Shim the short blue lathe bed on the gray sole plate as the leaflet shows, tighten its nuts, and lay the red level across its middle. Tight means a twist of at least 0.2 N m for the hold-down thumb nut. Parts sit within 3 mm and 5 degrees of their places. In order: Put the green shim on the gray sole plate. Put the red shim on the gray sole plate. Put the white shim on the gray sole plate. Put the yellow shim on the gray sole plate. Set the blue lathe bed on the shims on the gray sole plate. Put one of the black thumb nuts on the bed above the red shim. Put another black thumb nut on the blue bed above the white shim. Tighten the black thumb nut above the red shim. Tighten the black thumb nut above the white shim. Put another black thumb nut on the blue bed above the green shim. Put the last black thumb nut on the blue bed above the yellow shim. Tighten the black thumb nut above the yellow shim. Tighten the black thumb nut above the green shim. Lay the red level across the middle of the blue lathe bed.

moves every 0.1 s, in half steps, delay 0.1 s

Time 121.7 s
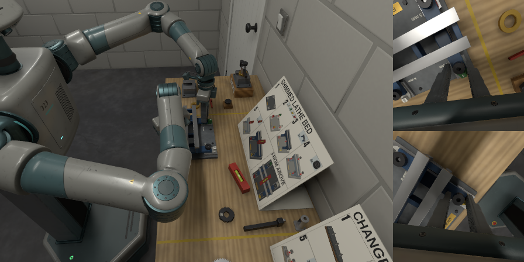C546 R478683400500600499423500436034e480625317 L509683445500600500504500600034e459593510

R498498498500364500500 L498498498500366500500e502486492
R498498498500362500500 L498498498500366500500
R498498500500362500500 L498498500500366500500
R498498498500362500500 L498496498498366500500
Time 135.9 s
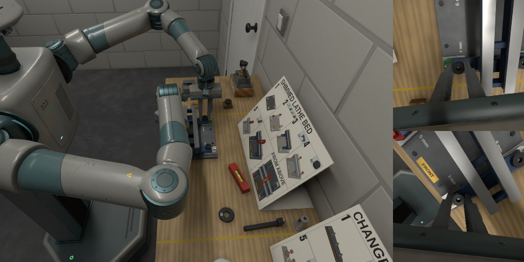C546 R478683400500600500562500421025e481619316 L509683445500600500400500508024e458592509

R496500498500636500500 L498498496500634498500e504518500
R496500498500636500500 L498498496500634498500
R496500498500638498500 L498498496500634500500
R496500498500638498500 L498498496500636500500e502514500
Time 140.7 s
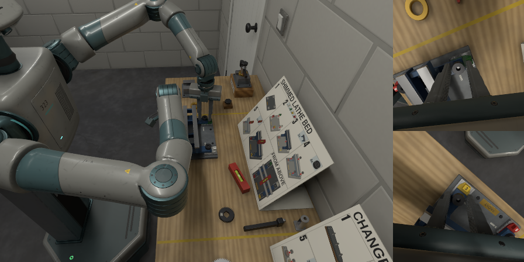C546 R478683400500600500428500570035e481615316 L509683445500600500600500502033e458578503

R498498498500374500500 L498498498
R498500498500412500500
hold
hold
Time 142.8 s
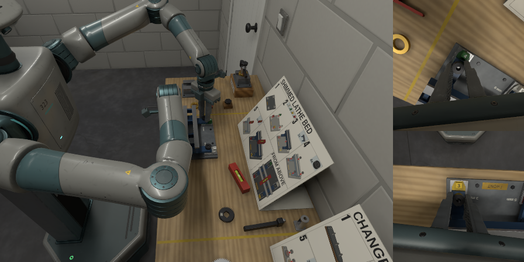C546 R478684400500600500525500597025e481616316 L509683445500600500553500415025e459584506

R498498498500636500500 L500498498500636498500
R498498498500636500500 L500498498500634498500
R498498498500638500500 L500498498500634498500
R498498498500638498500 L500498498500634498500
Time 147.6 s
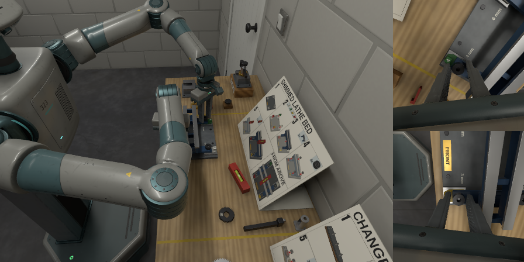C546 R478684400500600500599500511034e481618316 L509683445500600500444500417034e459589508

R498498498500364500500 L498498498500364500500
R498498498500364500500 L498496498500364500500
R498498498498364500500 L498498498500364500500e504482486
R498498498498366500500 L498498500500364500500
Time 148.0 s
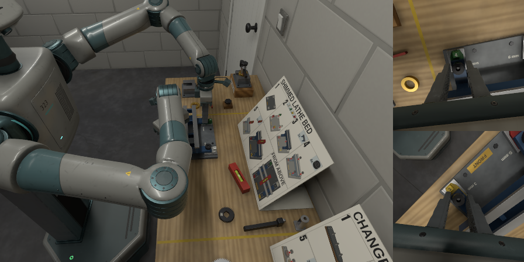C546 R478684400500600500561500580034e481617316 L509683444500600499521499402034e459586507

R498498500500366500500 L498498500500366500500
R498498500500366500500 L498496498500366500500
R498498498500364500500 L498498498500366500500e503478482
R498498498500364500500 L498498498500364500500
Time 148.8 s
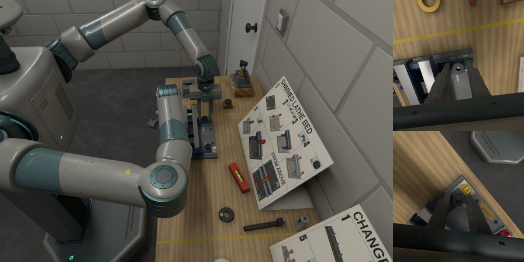C546 R478683400500600500418500558034e481614316 L509683444501600500599499517034e459577502

R498500498500414500500
hold
L498498500
R498498498500498498500
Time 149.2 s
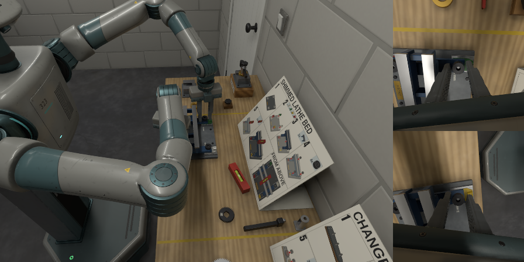C546 R478684400500600500403500523034e481614316 L509684444500600500597500523034e459577502

hold
hold
R498498500500500500466 L498498500500500500466
hold
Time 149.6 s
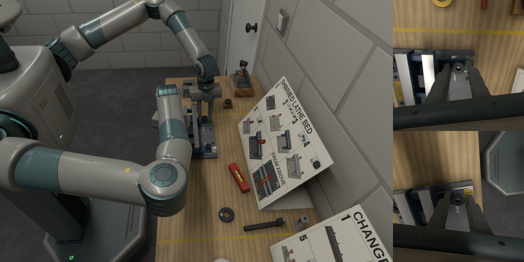C546 R478684400501600500403501523030e481614316 L509683445500600500597500523025e459577502

hold
hold
R498498500500510500500
R498498500500546500500
R498498500500586500500 L498498498500510500500
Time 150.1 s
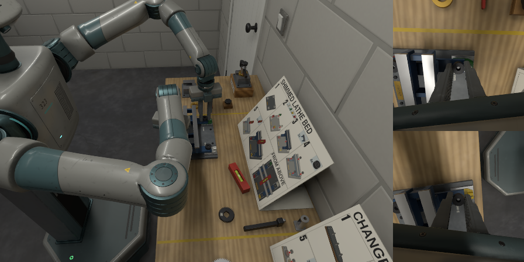C546 R478684400501600500403501526025e481614316 L509683445500600500597500523025e459577502

R498498500500616500500 L498498498500548500500
R498498500502626500500 L498498498500588500500
R498498500502628500500 L498498500500618500500
R498498500502628500500 L498498500500628500500
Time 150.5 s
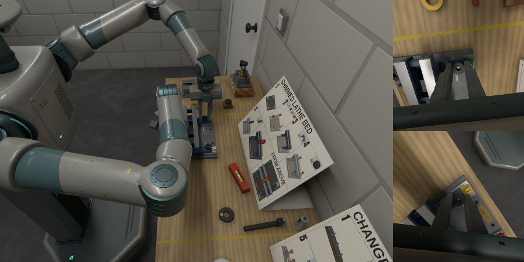C546 R478684400501600499439501579025e481616316 L509683445500600500600500492025e459580504

R498498500502628500500 L500498500500630500500e504526508
R498498500502628500500 L500498500500630500500
R498498500502628500500 L500498498500630498500
R498498498502628500500e498508498 L500498498500630498500
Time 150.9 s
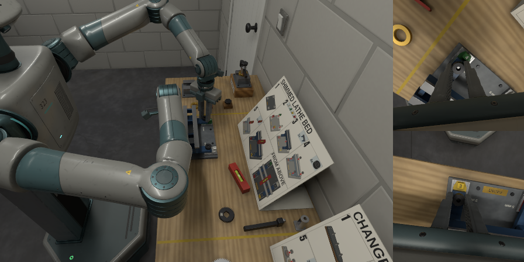C546 R478684400500600499511501599025e481617316 L509684445500600500566500425025e459584506

R498498498500628500500 L500498498500630498500
R498498498500628500500 L500498498500630498500
R498498498500628498500 L500498498500630498500
R498498498500628498500 L500498498500630498500
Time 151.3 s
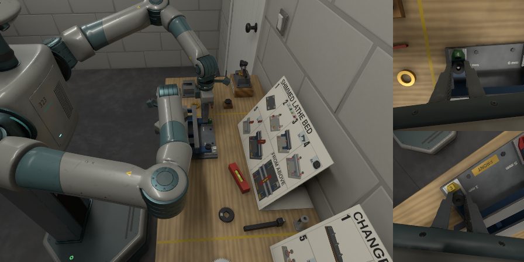C546 R478684400500600499576500565025e481619316 L509684445500600500495500400025e459587508

R498498498500628498500e500506500 L500498498500630498500e502518500
R498498498502628500500 L500498498500630498500
R498498498502628498500 L500498498500630500500
R498498498502628498500 L500498496500630500500
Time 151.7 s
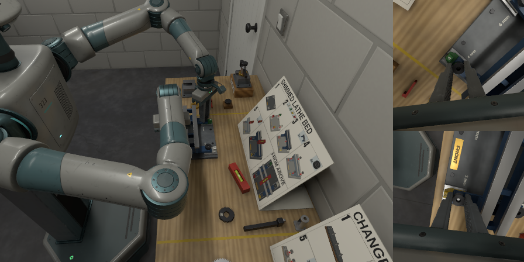C546 R478684400500600500600500495025e481620316 L509684445500600500427500432025e459590509

R496498498500628500500 L500498496500630500500
R496498498500630500500 L500498496500630498500e502516502
R496498498500630500500 L500498496500630498500
R496498498500618500500 L500498496500630498500
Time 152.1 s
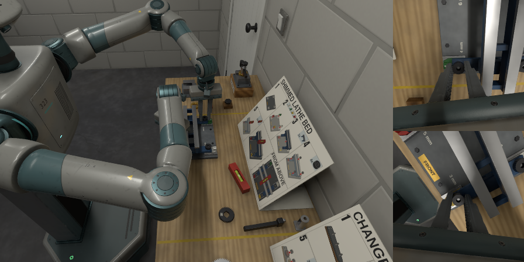C546 R478684400500600500568500427025e480622316 L509684445500600500400500502025e459592509

R496498498500582500500 L498498496500630500500e502514500
L498498496500620500500
L498498496500584500500
hold
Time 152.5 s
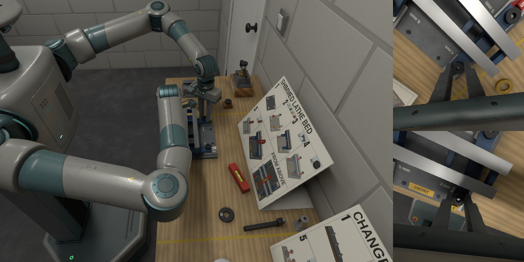C546 R478684400500600500529500404025e480623316 L509684445500600500428500569025e459594510

hold
hold
L498498496500500500500
hold
R496498498500502500500 L498498496500504500500
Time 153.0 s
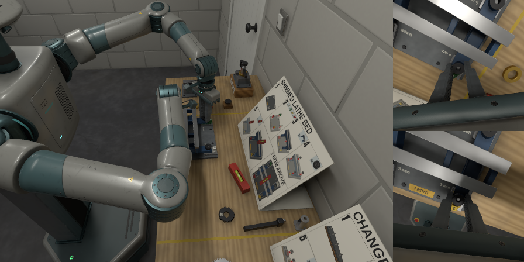C546 R478684400500600500529500404025e480623316 L509684445500600500436500577025e459595510

R496498498500516500500 L498498496500516500500
R496498498500532500500 L498498496500532500500
R496498498500542500500 L498498496500542500500
R496498498500546500500 L498498496500546500500
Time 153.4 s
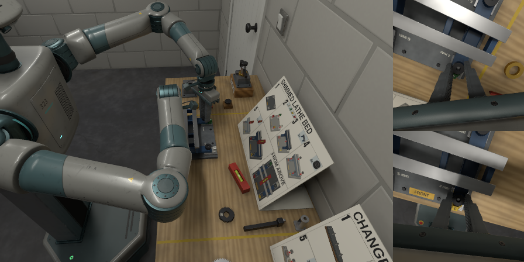C546 R478684400500600500514500401025e480624316 L509684445500600500448500586025e459595510

R496498498500548500500 L498498496500548500500
R496498498500548500500 L498498496500548500500e502504498
R496498498500548500500 L498498496500548500500
R496498498500548500500 L498498496500548500500
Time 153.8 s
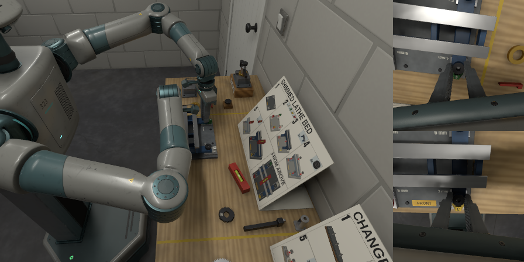C546 R478684400500600500486500401025e480625316 L509684445500600500474500597025e459596510

R496498498500548500500 L498498498500548500500
R496498498500546500500e500500500 L498498498500546498500
R498498498500536500500 L498498498500538498500
R498498498500526500500 L498498498500528498500
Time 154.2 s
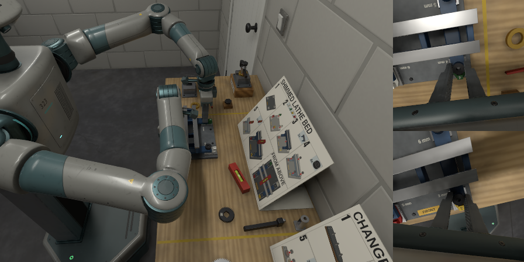C546 R478684400500600500460500408025e480625316 L509684445501600500501500600024e459596511

R498498498500496500500 L498498498500496500500
hold
hold
hold
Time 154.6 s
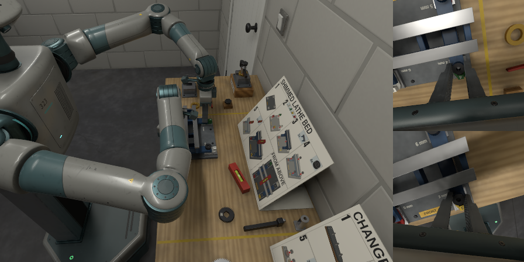C546 R478684400500600500461500408025e480625316 L509684445501600500500500600024e459597511

hold
R498498498500516500500
R498498498500534500500
R498498498500548500500
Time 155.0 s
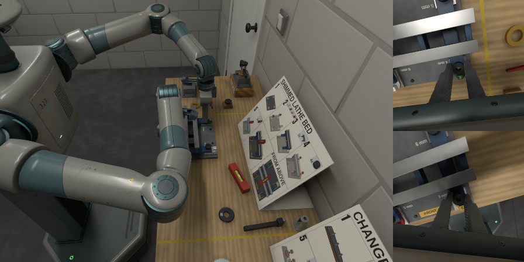C546 R477684400500600500455500411025e480625316 L509684445501600500499500600024e459597511

R498498498500548500500
R498498498500540500500
R498498498500488500500 L498498498500500500500
hold
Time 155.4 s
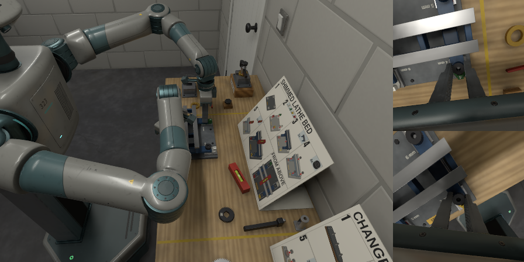C546 R477684401500600500438500422025e480626316 L509684445501600500499500600024e459597511

hold
hold
hold
R498498498500510500500 L498498498500516500500
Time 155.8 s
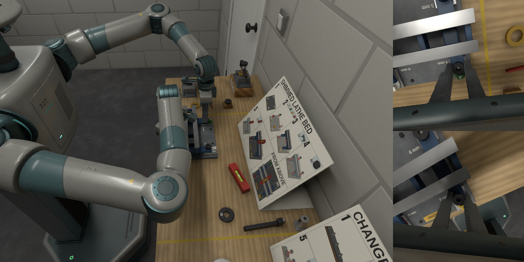C546 R478684400500600500446500416025e480626316 L509684445500600500499500600024e459597511

R498498498500524500500 L498498498500534500500
R498498498500536500500 L498498498500548500500
R498498498500540500500 L498498498500550500500
R498498498500532500500 L498498498500542500500
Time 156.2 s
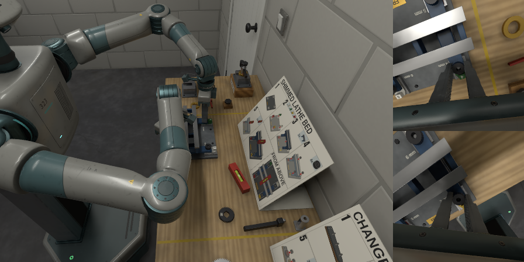C546 R477684401500600500434500425025e480626316 L509684445500600500521500598025e459597511

R498498498500524500500 L498498498500532500500
R498498498500518500500 L498498498500522500500
R498498498500516500500 L498498498500518500500
R498498498500516500500 L498498498500518498500
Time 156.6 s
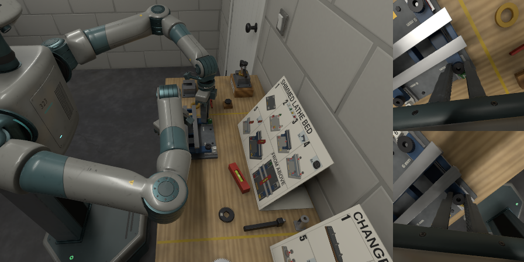C546 R478684401500600500425500433025e480627316 L509684445500600500536500593025e459598511

R498498498500514500500 L498498498500518498500
R498498498500514500500 L498498498502518500500
R498498498500514500500 L498498498502518500500
R498498498500514500500 L498498498500518500500
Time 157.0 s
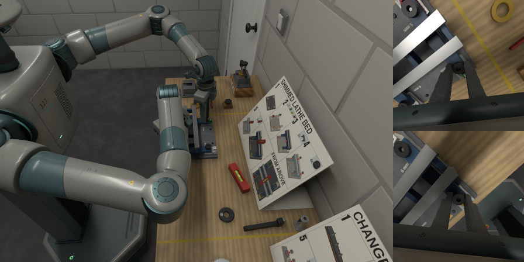C546 R478684401500600500420500440025e480627316 L509684445500600500545500589025e459598511

R498498498500514500500 L498498498500518500500
R498498498500514500500 L498498500500518500500
R498498498500516500500 L498498500500520500500
R498498498500522500500 L498498498500528500500e502496496
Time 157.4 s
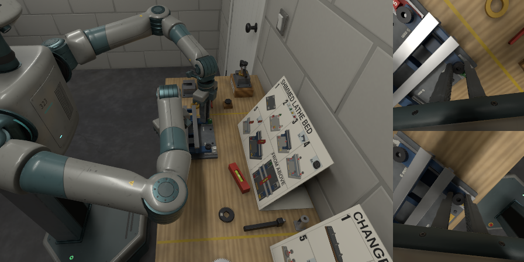C546 R478684401500600500416500446025e480627316 L509684445500600500555500584024e459599511

R498498498500528500500 L498498498500536500500
R496498498500524500500 L498498498502532500500
hold
hold
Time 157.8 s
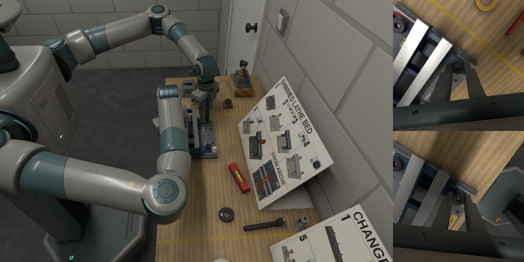C546 R478684400500600500409500458025e480628316 L509684445500600500568500574025e459598511

hold
R498498498500502500515 L498498500500502500515
R496498498500500500511 L498498500500502500511
hold
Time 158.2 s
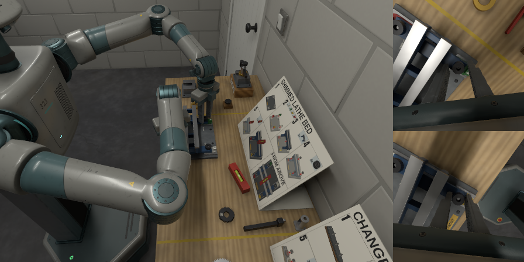C546 R478684400500600500409500458035e480628316 L509684445500600500568500573040e459598511

L498498498500500498500
R500496500 L498494500
R500482500 L496480500
R500462498 L496460504500496500500
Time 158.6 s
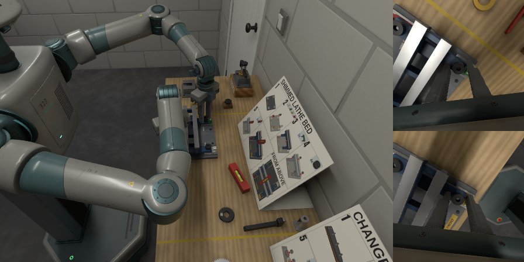C546 R478683400500600500409500458036e480627316 L509683445501600500568499573035e458597511

R506432494496502498500e510430504 L492438510502480504500
R520410487490502494500e510390510 L489426518506460510500
R547402474482502491500e508350512 L485426525509434516500e502466488
R577410459474504489500e500342514 L483434529511416522500e503464484
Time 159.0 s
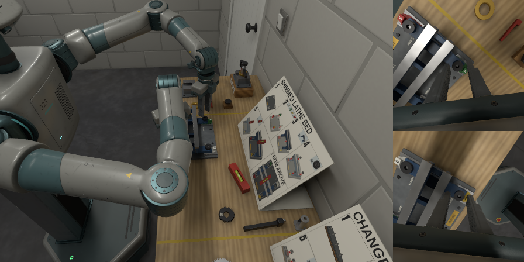C546 R480671399502600495409499458033e481612318 L508672448496600502553500585035e457591511

R608432442469506485500e493352518 L479450531509404526500e500480490
R622452436465506483500e489380526 L479456531505400528500e498482498
R624476432463504483500e493422536 L477462531501400528500e490492510
R624486434461504481500e494438550 L477466531497400528500e485498523
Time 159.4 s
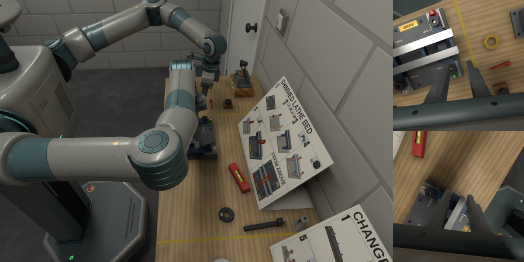C546 R500662389509597476408499461036e480590321 L505664453480598499497501600035e456587512

R624492432459504481500e496458556 L479468529493400528500
R624494434459504481500e500478564 L483470527489400526500
R624502434461504481500e504502562 L485470527485400525500
R622514434461504483500 L487472524483400521500
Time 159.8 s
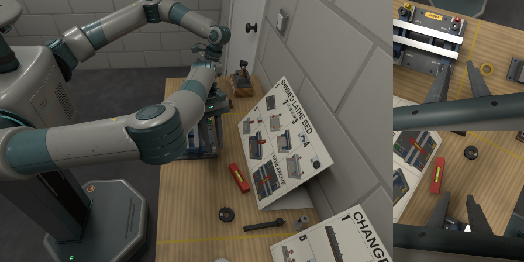C546 R521660378517587454407499464036e479584331 L502659458471593478441501581035e451588520

R610536438465504485500 L489472526481400519500
R592556449468502487500 L491470526476400515500
R563572464474502489500 L493468528474400511500e403516591
R535574479480500491500 L495468530472400507500e389514592
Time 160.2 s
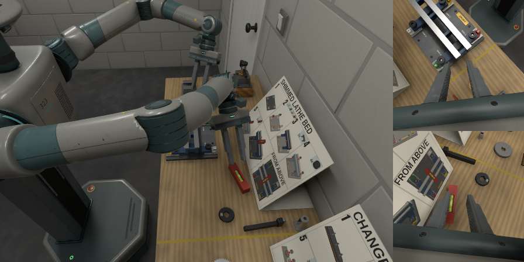C546 R538668369520576438406499467036e481592341 L501655463484586452406501534035e436590535

R514562490 L497468534472402505500e383516586
R502548496 L497468538472408501500e381520578
R498528496 L497472542476420497500e386520566
R496514498500500498500 L495480540482434497500
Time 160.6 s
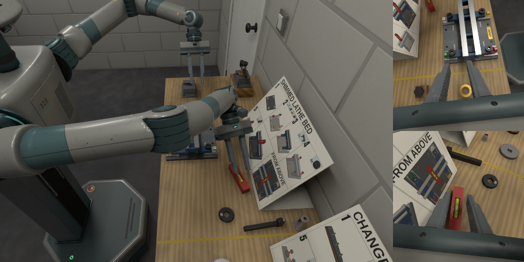C546 R540677368522572434406499467036e482598344 L501650470514578438402500479035e415592550

L495490534488458496500
R498500498 L493502526494478498500
L495504516
hold
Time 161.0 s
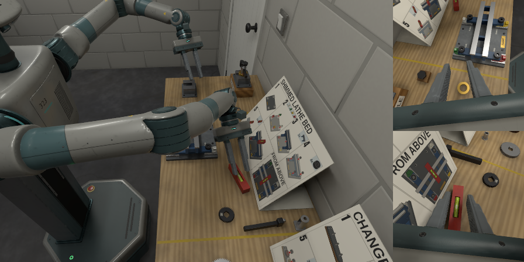C546 R540678368523572434405500467036e482599344 L500650475527574438408500460035e405595554

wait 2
L498498498
hold
R498498498500500500508
hold
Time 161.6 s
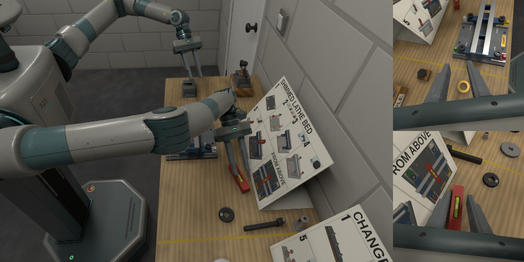C546 R540678368523572434405500467044e482599344 L500650475527574438408500460035e405595554

hold
hold
R498508498
R498524500502498500500
R498544500
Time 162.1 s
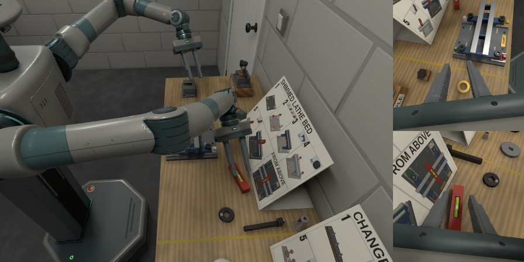C546 R540679368523572434406500467044e482600345 L500650475527574438408500461035e405595554

R498556500502496500500
R498556500
R498544500
R498528500
